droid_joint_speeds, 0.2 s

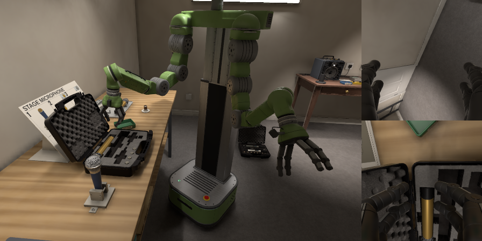R joints 0 9 49 62 56 -151 -66, 577 -224 119, 10 -10 -99, -58 80 -14, 40, tips 18 -28 146, 18 28 147, -18 28 147, -18 -27 146. L joints 52 7 10 118 146 109 155, 408 612 173, 45 56 -70, -28 -65 -71, 126, tips 18 74 147, 18 -74 147, -18 -74 147, -18 74 147. Torso joints 647. Base. Camera 1061 648 590, -69 -58 -44, -66 76 3

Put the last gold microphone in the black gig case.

[0.44, -0.97, 1.03, -0.02, 0.22, -0.14, -0.28, 0.69, 0.000, 0.000, 0.000, 0.000, 0.000, 0.000, 0.000, 0.000, 0.000, 0.000, 0.000, 0.000, -0.01, 0.10, -0.19, 0.11, -0.02, 0.02, -0.01, 0.00, 0.000, 0.000, 0.000, 0.000, 0.000, 0.000, 0.000, 0.000, 0.000, 0.000, 0.000, 0.000, 0.001, 0.000, 0.000, 0.00]
